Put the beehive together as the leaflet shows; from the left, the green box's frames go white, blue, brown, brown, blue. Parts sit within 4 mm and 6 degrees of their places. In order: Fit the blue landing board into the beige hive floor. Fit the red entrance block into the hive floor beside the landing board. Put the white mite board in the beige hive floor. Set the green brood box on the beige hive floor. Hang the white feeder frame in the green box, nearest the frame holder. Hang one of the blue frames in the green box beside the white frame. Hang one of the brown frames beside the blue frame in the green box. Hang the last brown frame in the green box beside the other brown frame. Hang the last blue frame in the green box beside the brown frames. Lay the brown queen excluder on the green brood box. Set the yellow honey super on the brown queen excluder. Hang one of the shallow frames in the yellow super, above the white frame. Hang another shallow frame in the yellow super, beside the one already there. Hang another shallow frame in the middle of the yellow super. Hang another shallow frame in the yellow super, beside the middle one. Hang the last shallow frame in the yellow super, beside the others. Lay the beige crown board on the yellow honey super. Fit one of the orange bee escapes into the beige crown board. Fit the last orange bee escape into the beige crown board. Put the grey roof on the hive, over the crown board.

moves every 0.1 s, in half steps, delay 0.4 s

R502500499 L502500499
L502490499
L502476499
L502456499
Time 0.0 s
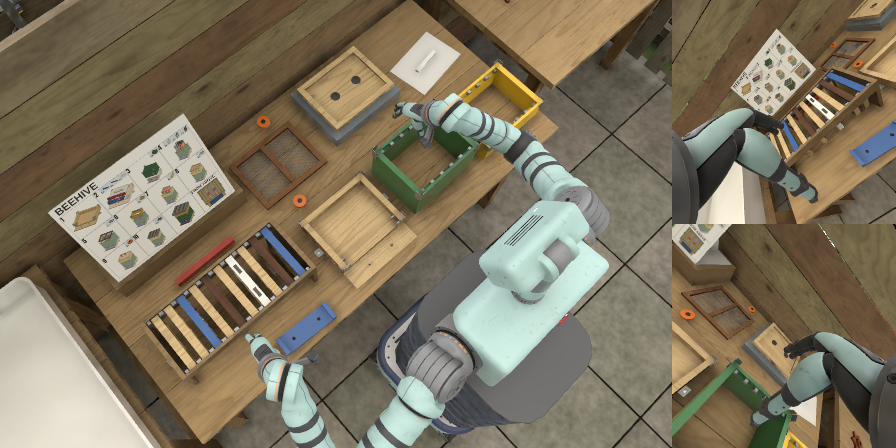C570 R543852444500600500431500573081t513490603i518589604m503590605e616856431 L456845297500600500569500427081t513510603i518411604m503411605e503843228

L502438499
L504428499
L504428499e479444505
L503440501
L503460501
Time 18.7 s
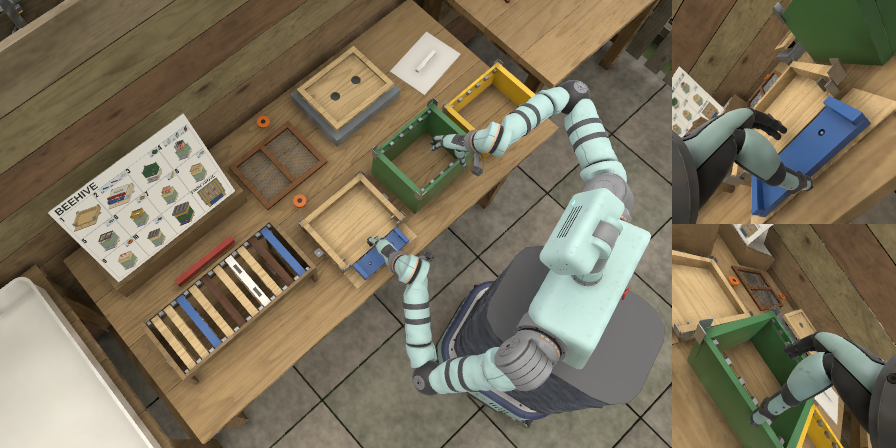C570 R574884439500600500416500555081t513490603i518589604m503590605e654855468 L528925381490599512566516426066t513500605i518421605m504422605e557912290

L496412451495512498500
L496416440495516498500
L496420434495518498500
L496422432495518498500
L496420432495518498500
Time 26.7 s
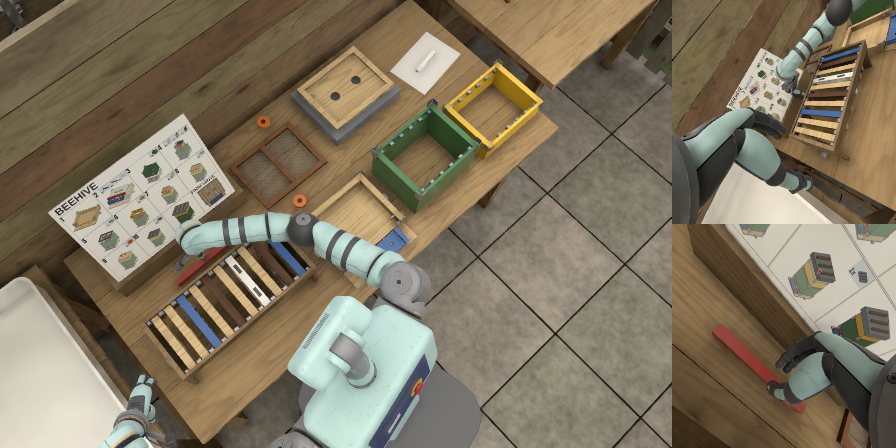C570 R396918376525593474438536570015t513528602i518552604m504558605e475867377 L395841271500600500518500402066t513500605i518421605m504422605e406853201

hold
hold
hold
hold
R504498501
hold
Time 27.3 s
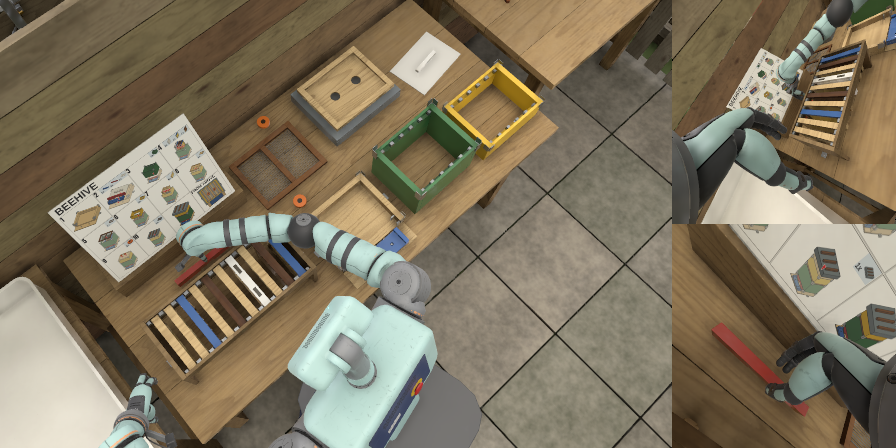C570 R396919376524593474438536570027t512520604i518559605m504559605e475867377 L395841271500600500518500402066t513500605i518421605m504422605e406853201

R504500499
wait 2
R502516499
R500534500498500501500
R500544500
R502544499
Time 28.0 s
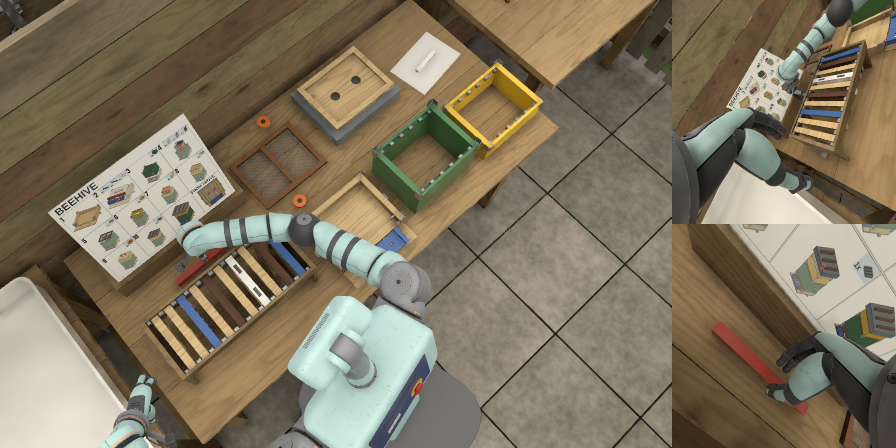C570 R397918376524593474438536570027t512520604i518559605m504559605e476867377 L395841271500600500518500402066t513500605i518421605m504422605e406853201

R502534499
R503524501
R502514499
R502506499
hold
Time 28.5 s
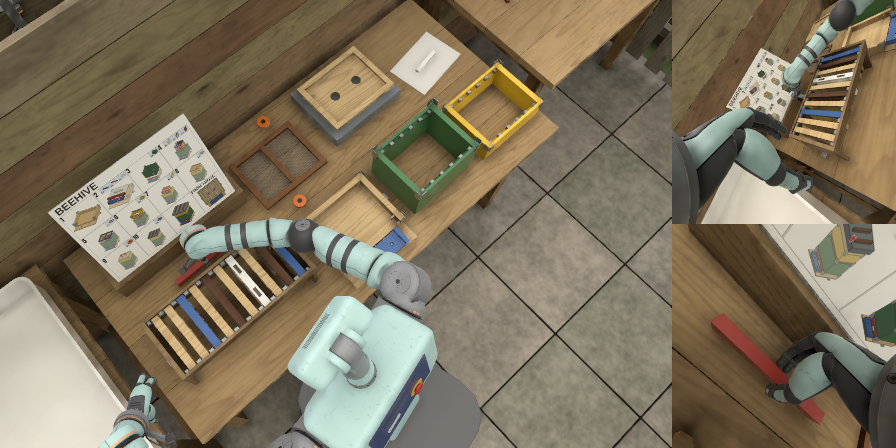C570 R396929376524593473438536569027t512520604i518559605m504559605e475871374 L395841271500600500518500402066t513500605i518421605m504422605e406853201

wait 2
Rt501505500i500497500m500495500
hold
Rt500505500i500497500m500495500
Rt500504500i500497500m500495500
Rt500499500i500497500m500499500
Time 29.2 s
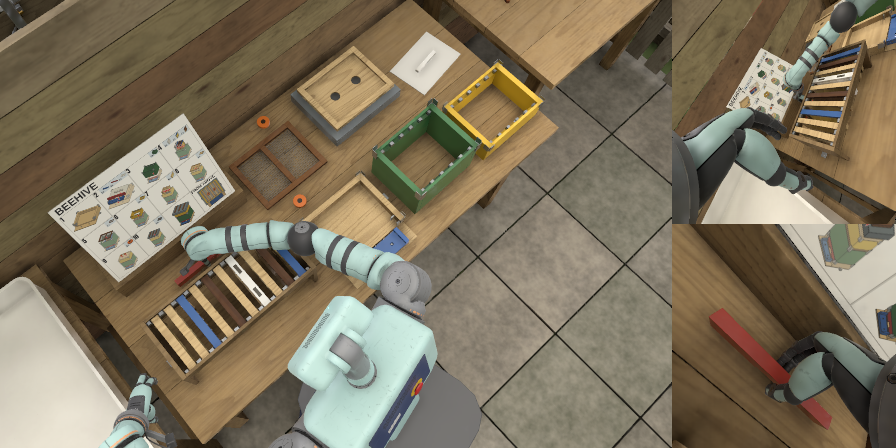C570 R396931376524593473438536569026t512521604i518559605m504558605e475872373 L395841271500600500518500402066t513500605i518421605m504422605e406853201

Ri500497501m500501500
Ri500497501
Ri500495500
Rt500502500i500498500m500499500
Rt501509498i500496498m500497499
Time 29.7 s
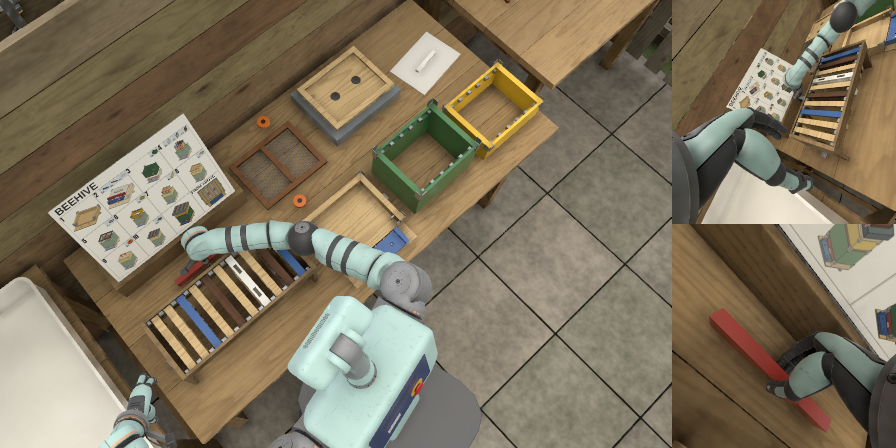C570 R396931376524593473438536569019t513523605i518554605m503555606e475872373 L395841271500600500518500402066t513500605i518421605m504422605e406853201

Rt501515496i500493497m500495498
Rt502518495i499490496m500494498
R504492499t501515495i499489496
R504476499
R503454501
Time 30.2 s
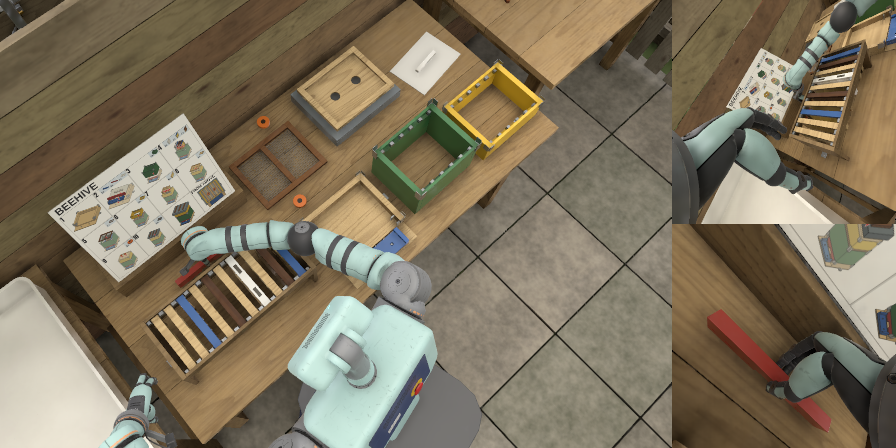C570 R396931376524593473438536569016t513525604i518552605m503553605e475872373 L395841271500600500518500402066t513500605i518421605m504422605e406853201

R503432501
R502420499
R502418499
R503432501
R503452501
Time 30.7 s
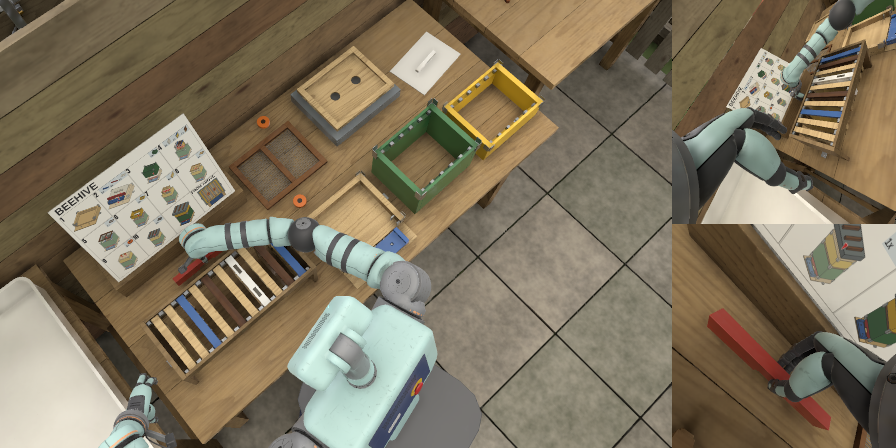C570 R396921376524593473438536569014t512526604i517552605m503553605e476869377 L395841271500600500518500402066t513500605i518421605m504422605e406853201

R502472499
R502486499
hold
hold
hold
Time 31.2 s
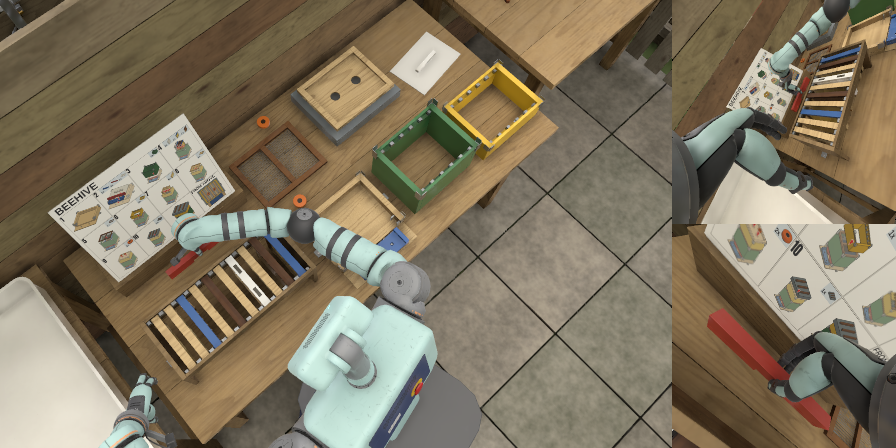C570 R396905376524593473438536569014t512526604i517552605m503553605e475861379 L395841271500600500518500402066t513500605i518421605m504422605e406853201

B499498500
B498493500
R504498501 B496485500
B494477500
B492470500
B490464500
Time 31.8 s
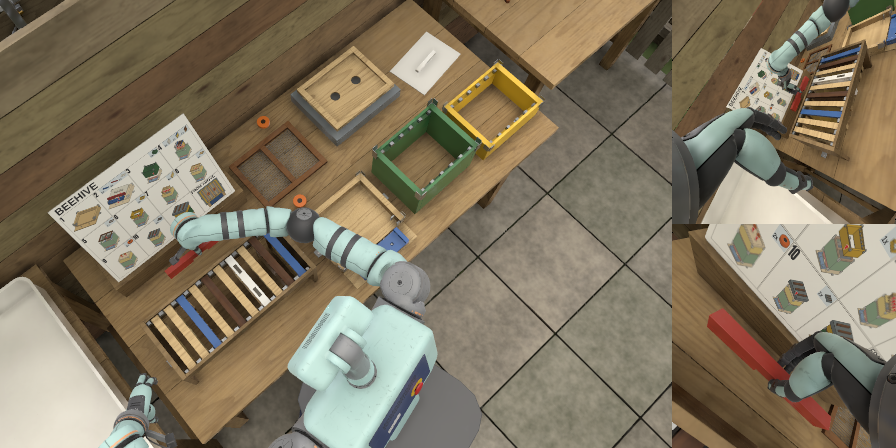C570 R397905376524593473438536569014t512526604i517552605m503553605e476861380 L396842271500600500518500402066t513500605i518421605m504422605e407853202

B488457500
B486451500
B485447500
Rm500494497 B484443500
B483439500
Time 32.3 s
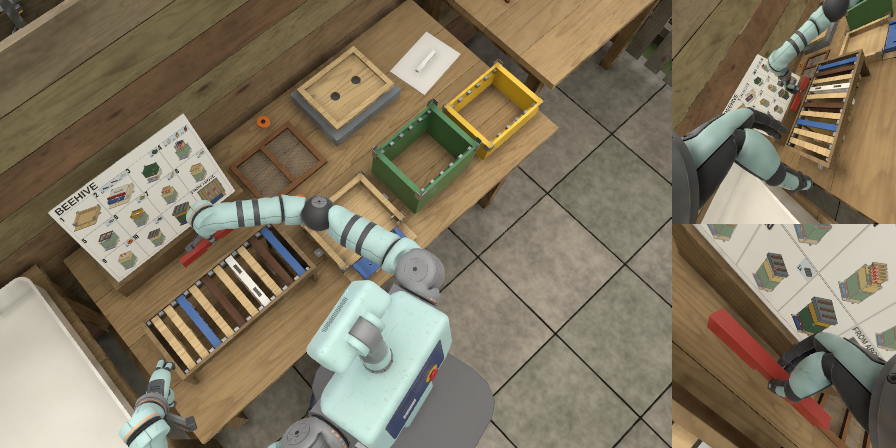C570 R409905387524593473438536569014t512526604i517552605m503553605e490861392 L408842282500600500518500402066t513500605i518421605m504422605e421853214

B482436500
B482434500
B482434500
B482434500
B482435500
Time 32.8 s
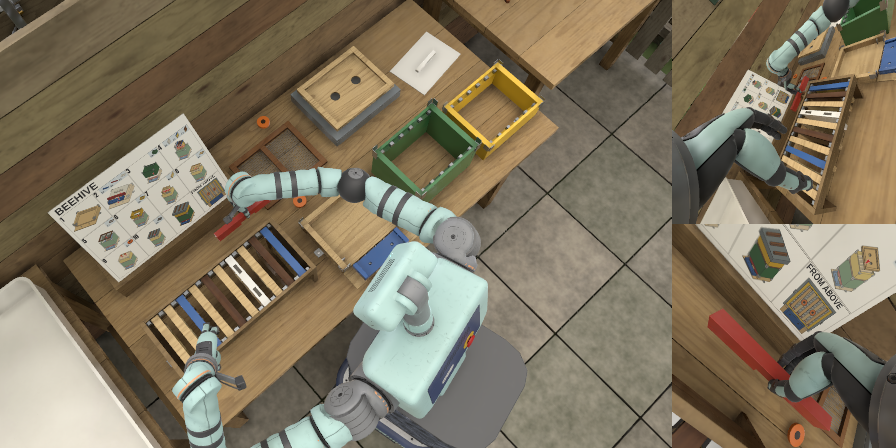C570 R434905409524593473438536569014t512526604i517552605m503553605e516861414 L433842303500600500518500402066t513500605i518421605m504422605e447853236

B482437500
B483440499
B484444499
B486448500
B487453500
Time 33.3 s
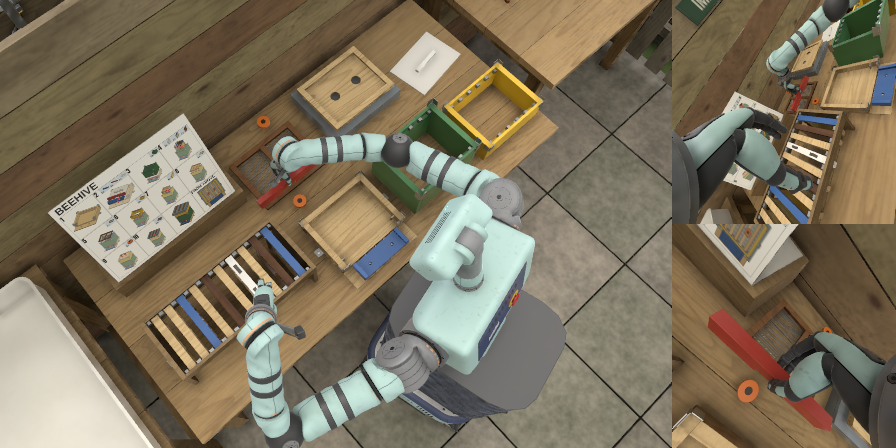C570 R463905434524593473438536569014t512526604i517552605m503553605e545861438 L463841328500600500518500402066t513500605i518421605m504422605e476853261

B489459500
B491466500
B492473500
B494480500
B497487500
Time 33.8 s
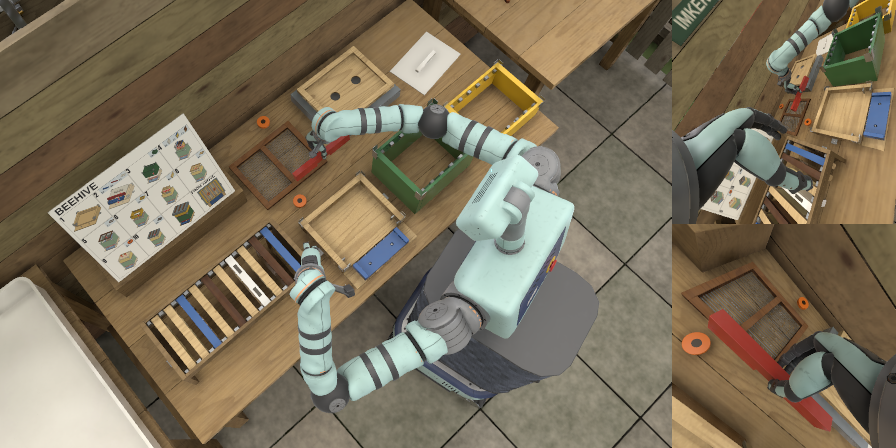C570 R485905452524593473438536569014t512526604i517552605m503553605e563861454 L484841347500600500518500402066t513500605i518421605m504422605e494853277

hold
hold
hold
hold
hold
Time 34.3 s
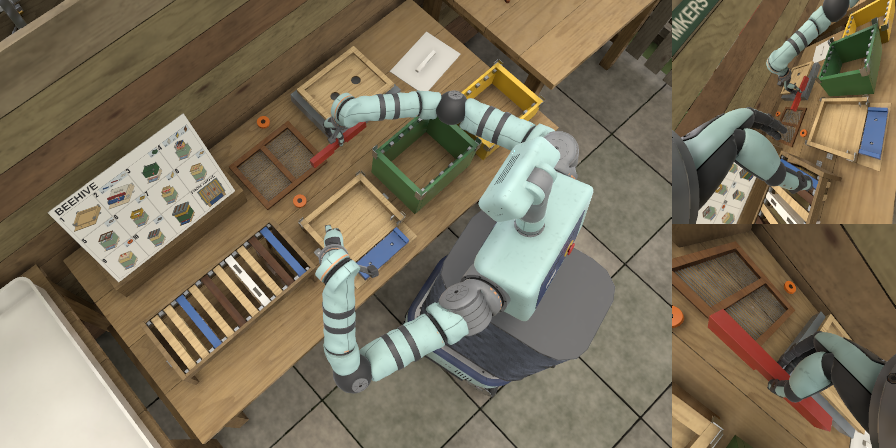C570 R496904462524593473438536569014t512526604i517552605m503553605e574861464 L495841356500600500518500402066t513500605i518421605m504422605e505853287

hold
hold
hold
R504478499
R503454497
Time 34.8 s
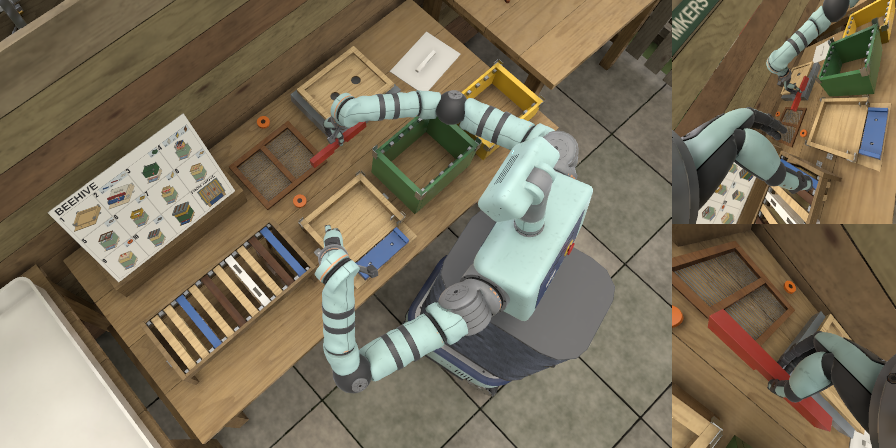C570 R496904461524593473438536569014t512526604i517552605m503553605e574861464 L495841356500600500518500402066t513500605i518421605m504422605e505853287

R506432487
R514418472501500502500
R522422446503500503500
R528440423503500503500
R533466410503500503500
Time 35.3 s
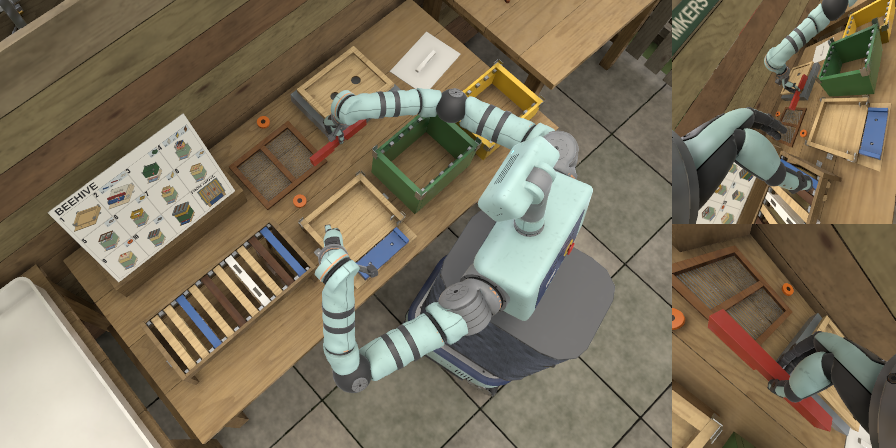C570 R496898461524593473438536569014t512526604i517552605m503553605e574857465 L495841356500600500518500402066t513500605i518421605m504422605e505853287

R536484401503500503500
R538494396503500503500
R538500396505500502500
R538500396506500504500
R538500396504500505500
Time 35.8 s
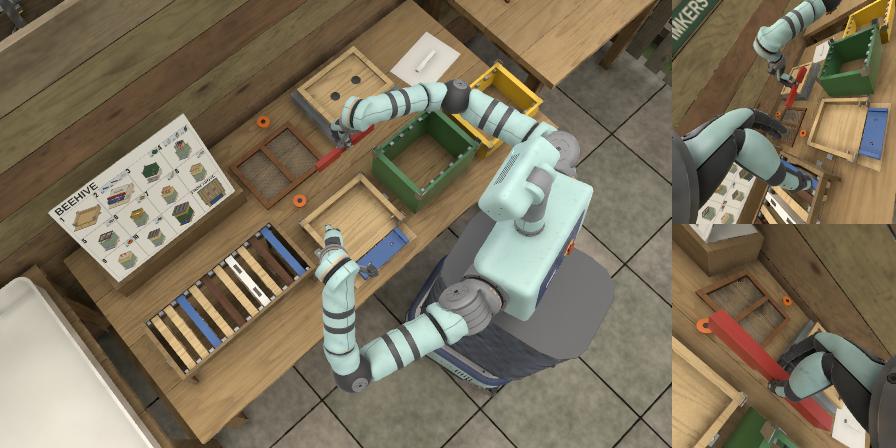C570 R502882442520595476436531571014t512526604i517552605m503553605e575850466 L495841356500600500518500402066t513500605i518421605m504422605e505853287

R536504397503500503500
R537512398503498503500e472484450
R535530405503498503500e475504452
R531552417501500504500
R523574439501500504500
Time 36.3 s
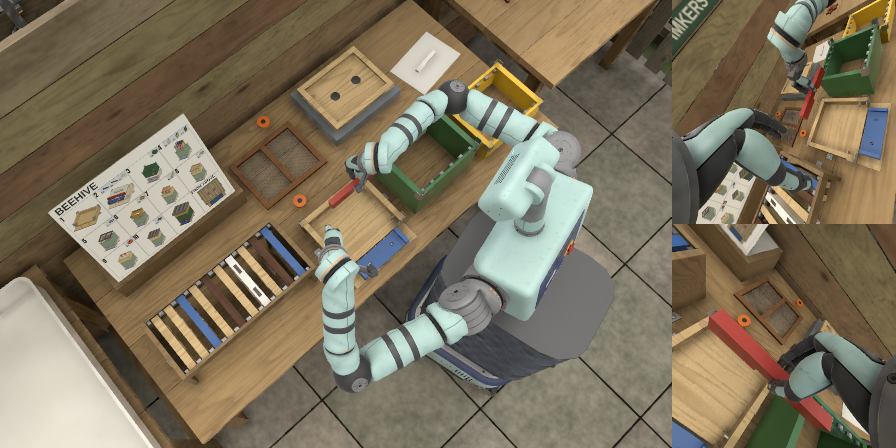C570 R511882417516597481435525572014t512526604i517552605m503553605e571844461 L495841356500600500518500402066t513500605i518421605m504422605e505853287

R517592463
R509598482500500500500e499576485
R504592494e506578492
R504570499
R503546501t500513496i500488496m501495498
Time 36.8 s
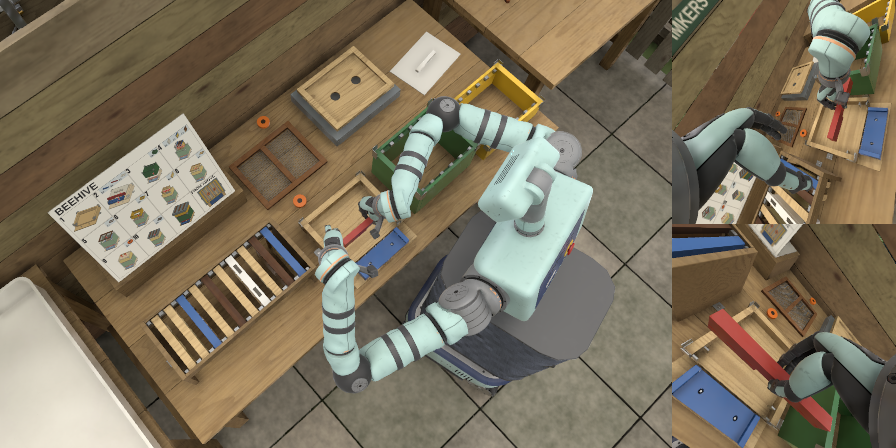C570 R520896392513598484434520572014t512526604i517552605m503553605e565849447 L495841356500600500518500402066t513500605i518421605m504422605e505853287

R503524501
R503510501
hold
hold
Rt502514496i499490497
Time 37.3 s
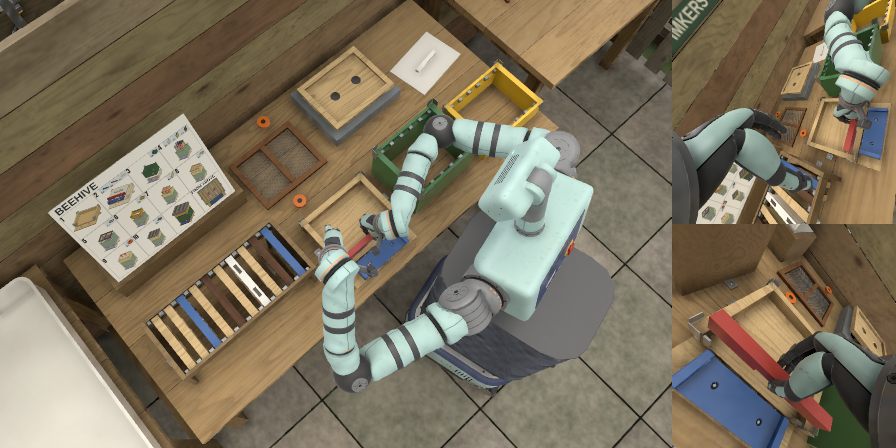C570 R520916390513598484434520573014t512526604i518552605m503553605e566863446 L495841356500600500518500402066t513500605i518421605m504422605e505853287

hold
R502500499497500499500
R499504503489504491500
R496506506480508484500
R496508506475508481500
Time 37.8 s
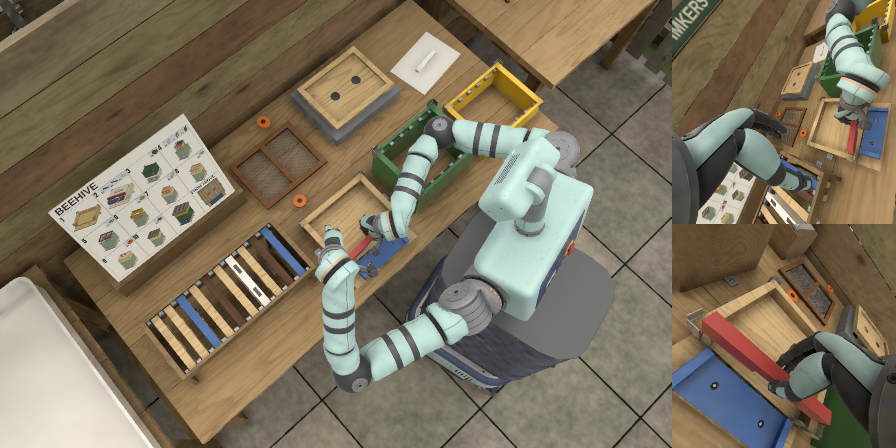C570 R520916391513598484434520572014t511525604i518551605m504553605e566863446 L495841356500600500518500402066t513500605i518421605m504422605e505853287

R498508505475506481500
R499508504483504489500
R501508504495502498500t503514496i499490496
R505506502
R507502502
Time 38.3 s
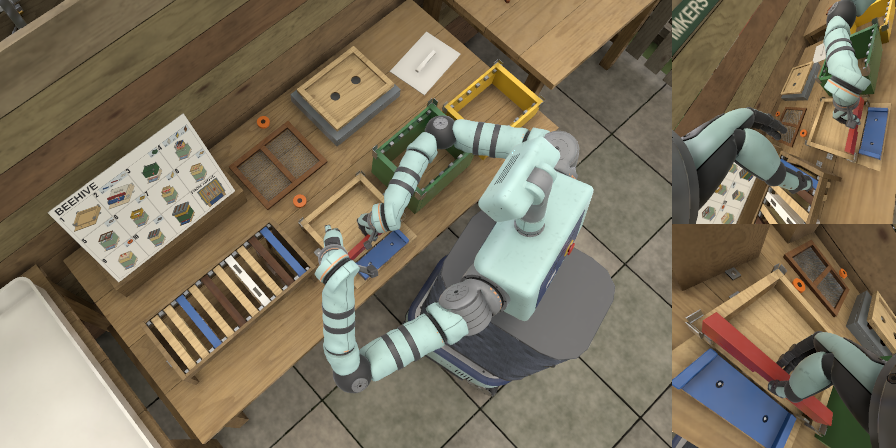C570 R519918391524592468442540571014t512525604i518551605m504553605e568867448 L495841356500600500518500402066t513500605i518421605m504422605e505853287

R504504501503500497500
R500508500505500496500
R500508500505500496500
R502506499
R500504500
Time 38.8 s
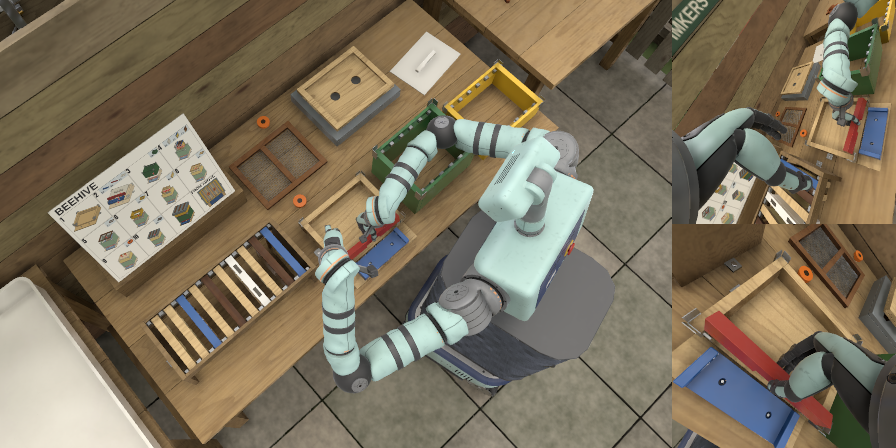C570 R520919391527589464444545570014t512525604i518552605m504553605e568868449 L495841356500600500518500402066t513500605i518421605m504422605e505853287

R501502502500500500500
R499500503
R497500503
R501500502504500505500
R504502499509500507500
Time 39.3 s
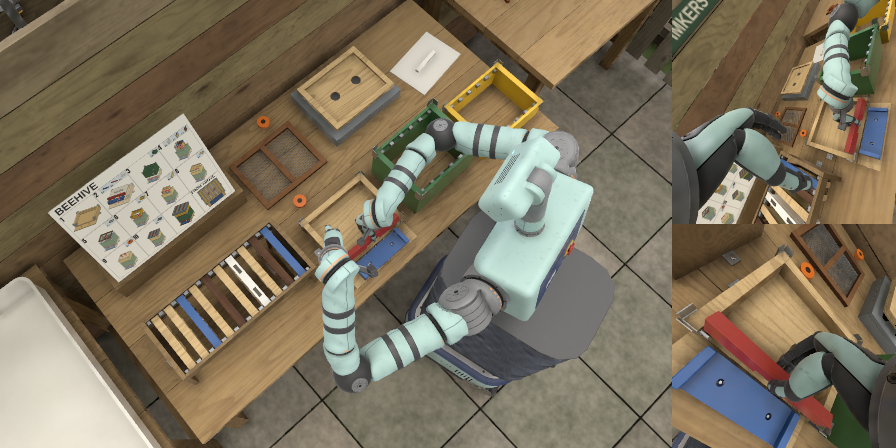C570 R519921391529590467445544571014t512525604i518551605m504553605e568868447 L495841356500600500518500402066t513500605i518421605m504422605e505853287

R507504496515500512500e497500491
R506504494518500515500e494500489
R505504496513500513500e495496491
R504502499506500506500
Rt504515495
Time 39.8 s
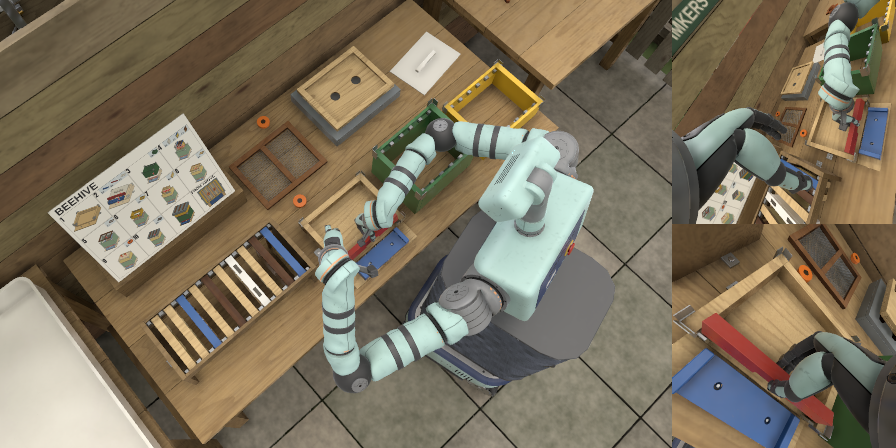C570 R519921392527591469444541572014t512525604i518551605m504552605e567868446 L495841356500600500518500402066t513500605i518421605m504422605e505853287

hold
hold
R504502499504502505500
R508504497506502511500
R508508497506500513500
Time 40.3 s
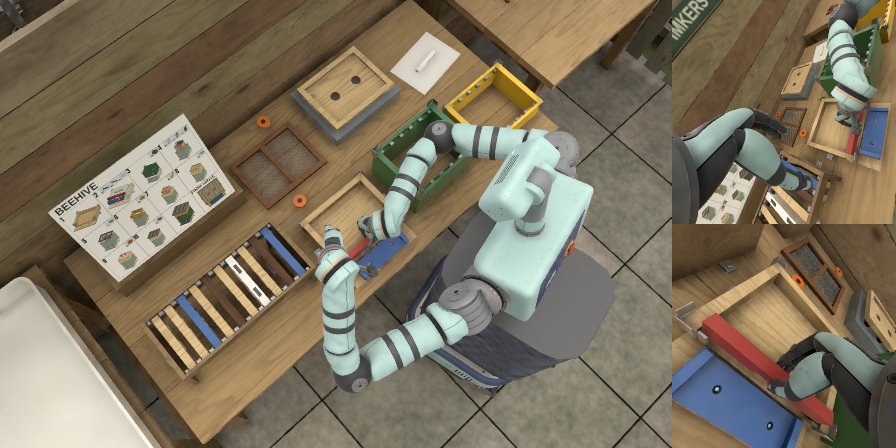C570 R519922391519596478441528576014t512525604i518551605m504553605e566867445 L495841356500600500518500402066t513500605i518421605m504422605e505853287

R506510498508500512500
R504514499
R502516499
R503512501
R503506501
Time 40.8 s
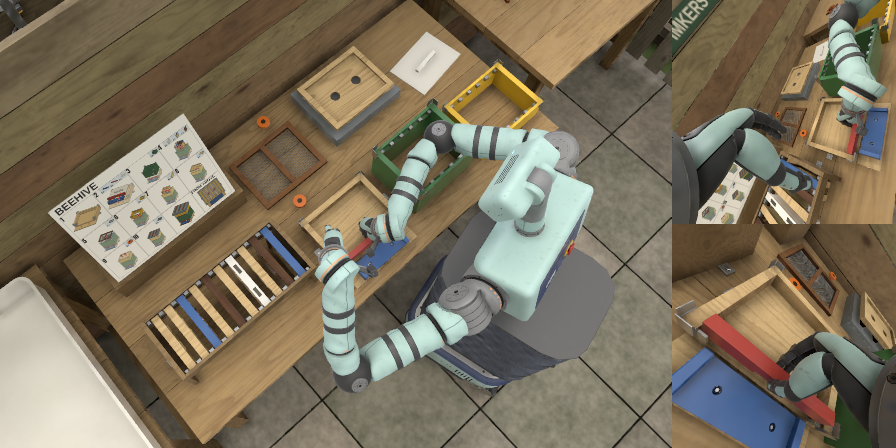C570 R520924391511598483439521577014t513526604i518551605m504553605e566867444 L495841356500600500518500402066t513500605i518421605m504422605e505853287

R503502501501500502500
hold
hold
Rt501507498i500495498m500497499
Rt500501500i500500501m500500501
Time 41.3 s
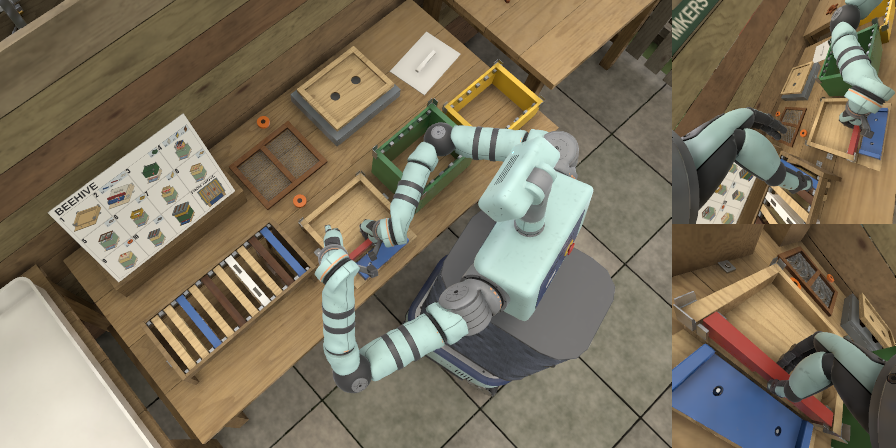C570 R520926391510598484439518577014t513525604i518551605m504553605e567869444 L495841356500600500518500402066t513500605i518421605m504422605e505853287

Rt500499500i500501500m500501500
Rt500499500i500502500m500502500
Rt500498499i500502499m500503499
Rt500498500i500503500m500503500
Rt500495500i500507500m500505500
hold
Rm500504500
hold
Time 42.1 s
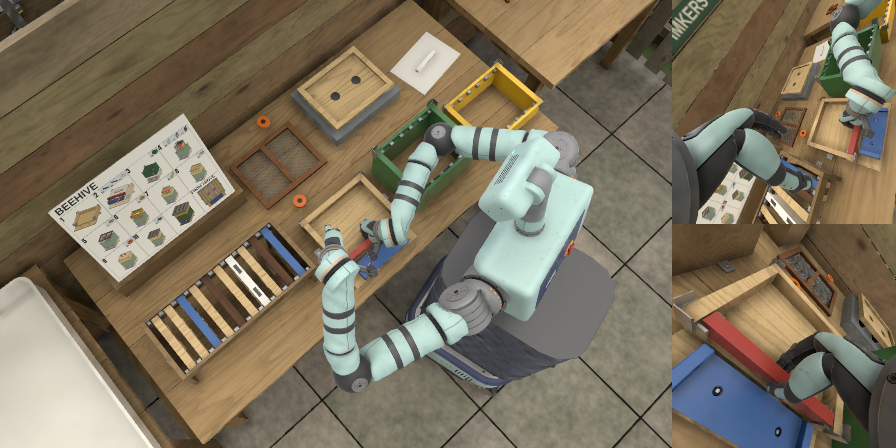C570 R520927391509598484439518577020t512522604i518554605m504556604e567869444 L495841356500600500518500402066t513500605i518421605m504422605e505853287

R502490499
R502472499
R503452501
R504434501
R504418501e492444507
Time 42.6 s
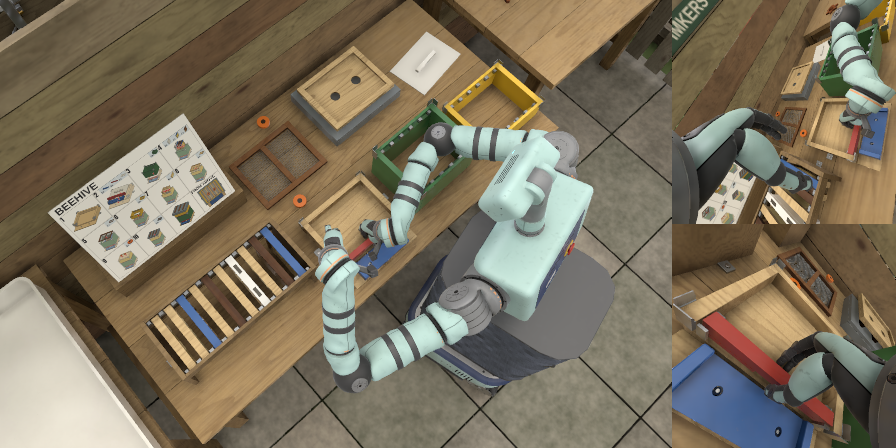C570 R520926391509598484439518577030t512518604i518560605m504561605e566868444 L495841356500600500518500402066t513500605i518421605m504422605e505853287

R502404499
R504398507e497404510
R510400522e508400523
R518414545500498500500e521424543
R527438571503498501500e533458565
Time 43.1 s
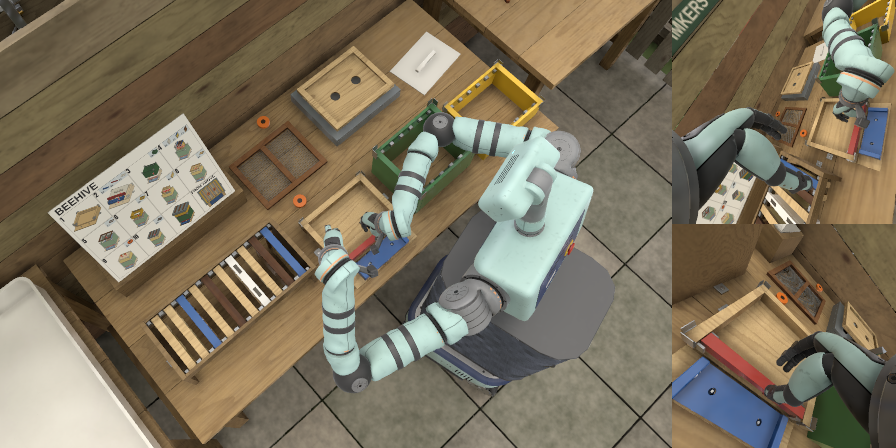C570 R520906391509598484439518577030t512518604i518560605m504561605e564854446 L495841356500600500518500402066t513500605i518421605m504422605e505853287

R531464591503496501500
R532486599503496501500
R533498601504496501500e558512584
R535502602504496501500e566520581
R533502603e573526576
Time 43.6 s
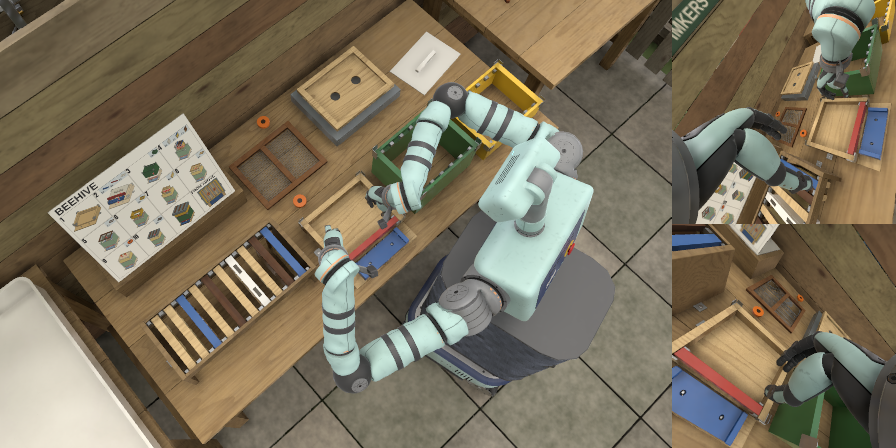C570 R525886405508599485437516576030t512518604i518560605m504561605e571837460 L495842356500600500518500402066t513500605i518421605m504422605e505853287

R533502603503496501500e577528569
R535504600504496501500e581526563
R535502600504496501500e584526554
R533500601505496502500e588526546
R534502598e590524539
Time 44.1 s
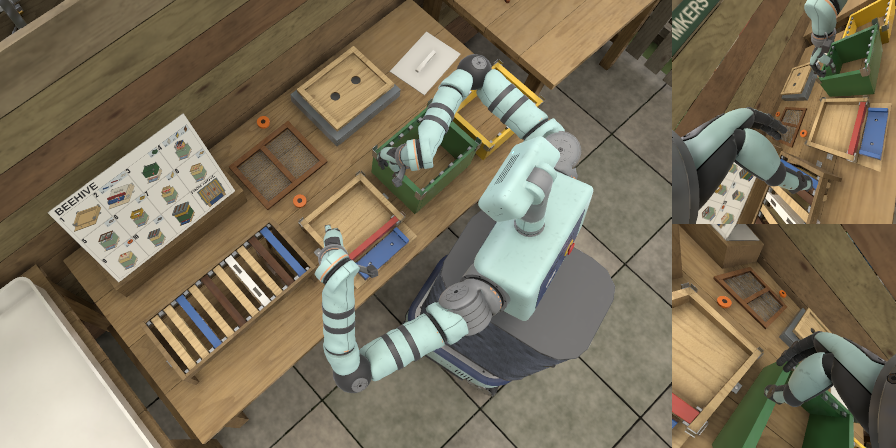C570 R534885434506599488434513574030t512518604i518560605m504561605e591842482 L495841356500600500518500402066t513500605i518421605m504422605e505853287

R534502598503496501500e589524531
R533500601504496501500e586528523
R533500601505496502500
R534502598503496503500
R534502598503496503500
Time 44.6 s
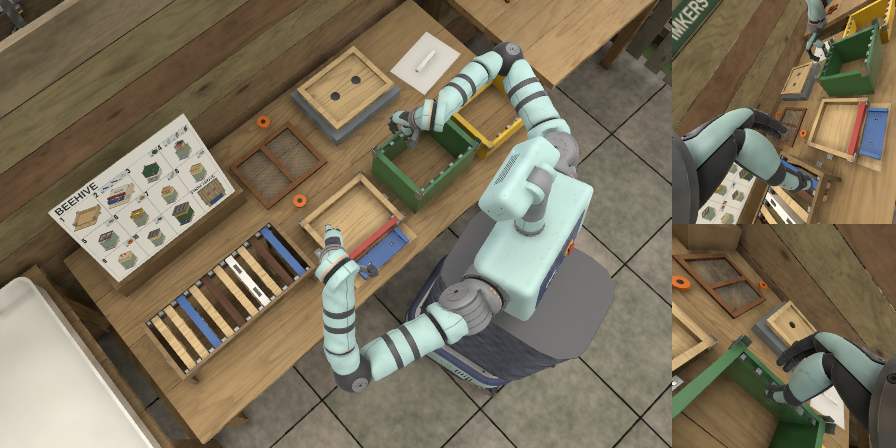C570 R542885462505599491431510572030t512518604i518560605m504561605e616849495 L495841356500600500518500402066t513500605i518421605m504422605e505853287

R534500598505496502500
R534500598
R532500599503496501500
R532500599503496503500
R534502598505496502500
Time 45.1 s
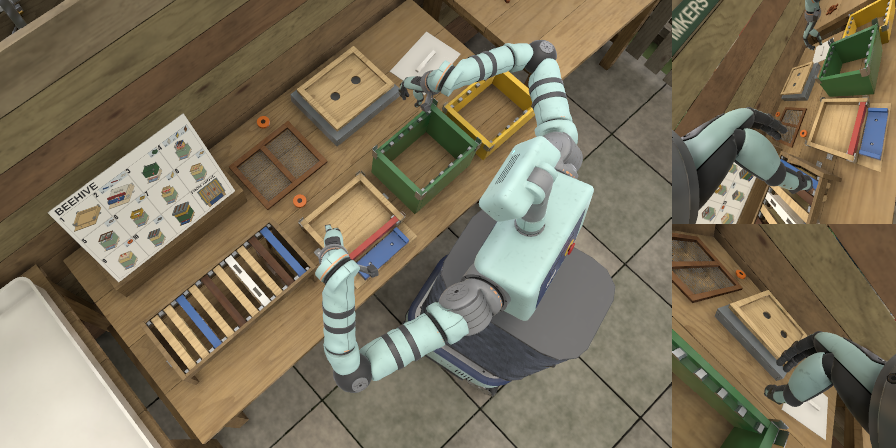C570 R551885490503600494428506569030t512518604i518560605m504561605e638851498 L495841356500600500518500402066t513500605i518421605m504422605e505853287

R534502598505496502500
R532500599505496502500
R534502598504496501500
R534508598503496501500
R530524593503496503500
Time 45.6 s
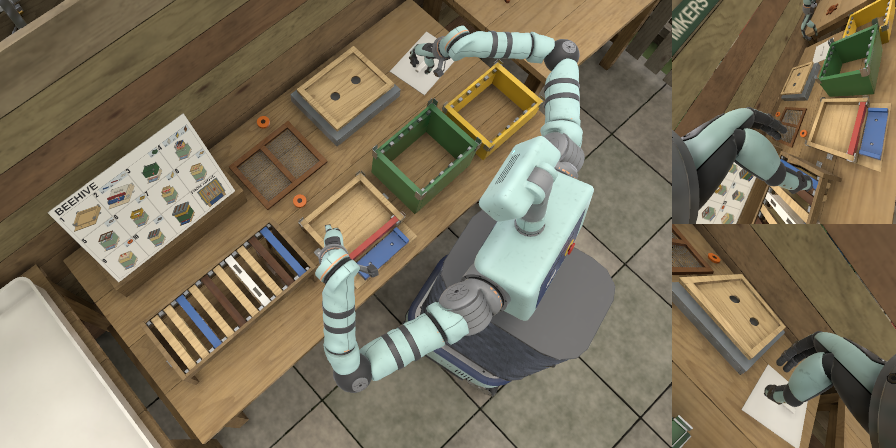C570 R560886519501600496425503567030t512518604i518560605m504561605e650850496 L495841356500600500518500402066t513500605i518421605m504422605e505853287

R527546584505498502500
R522570564504498501500
R514590542
R506598523
R503598508
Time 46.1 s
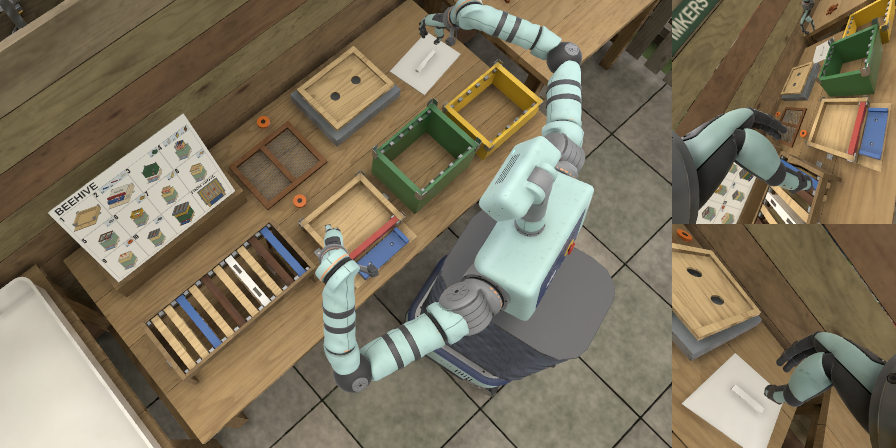C570 R568891546499600499423500564030t512518604i518560605m504561605e651854496 L495841356500600500518500402066t513500605i518421605m504422605e505853287

R499582498
R499556496
R501534497
R501516497
R501506497
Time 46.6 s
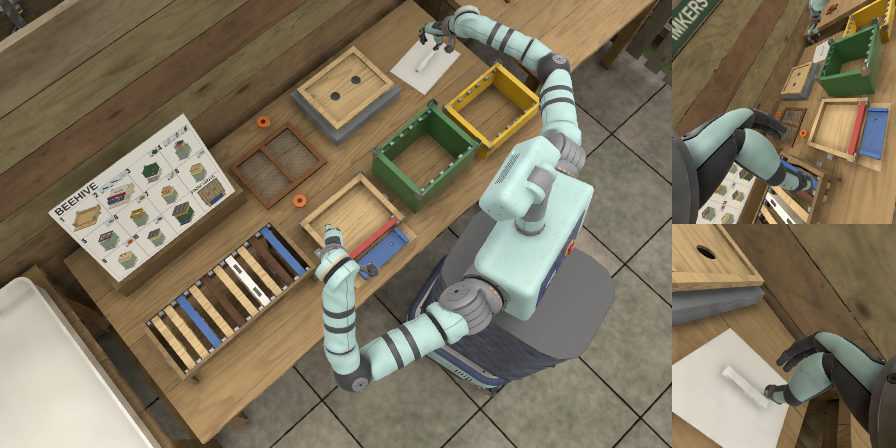C570 R570914552500600500423500563030t512518604i518560605m504561605e648864495 L495841356500600500518500402066t513500605i518421605m504422605e505853287

hold
hold
hold
hold
hold
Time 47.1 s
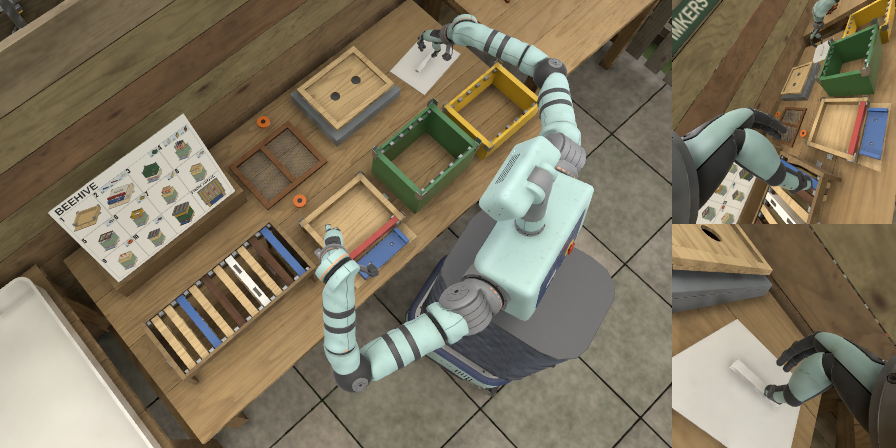C570 R570921552500600500423500563030t512518604i518560605m504561605e647869495 L495841356500600500518500402066t513500605i518421605m504422605e505853287

R499500498
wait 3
R501516497
R501532497
R501542497500498500500
R502544499
R502536499
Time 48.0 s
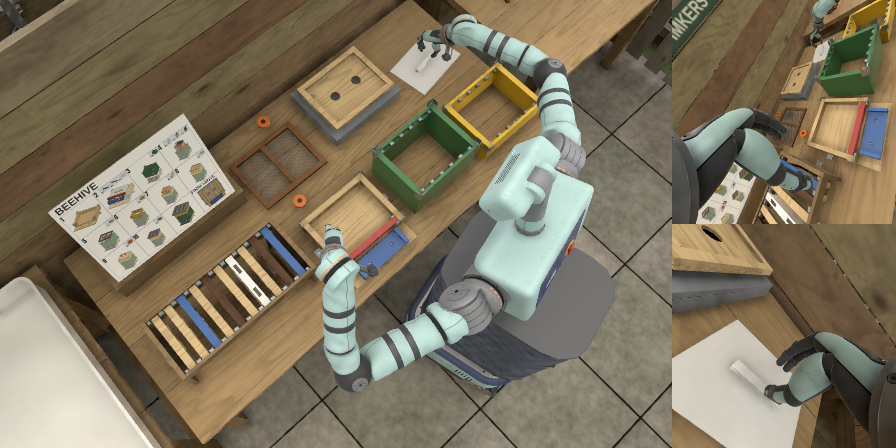C570 R570921552500600500423500563030t512518604i518560605m504561605e647869495 L495841356500600500518500402066t513500605i518421605m504422605e505853287

R502522499
R501512497
R501506497
hold
hold
